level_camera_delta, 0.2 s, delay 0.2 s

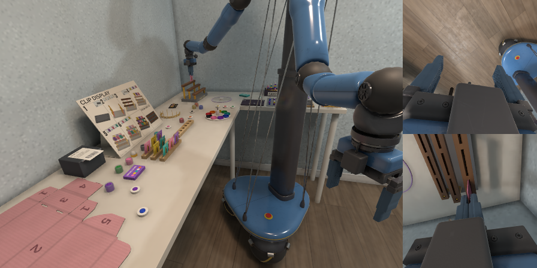R -106 283 1785, 0 100 0, -92 0 40, 5. L 299 327 339, 0 100 0, -34 0 94, 94. Base. Camera 473, -3 43 90, 100 7 0

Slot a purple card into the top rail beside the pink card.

R490478442500499500513 L500500500 B500500500
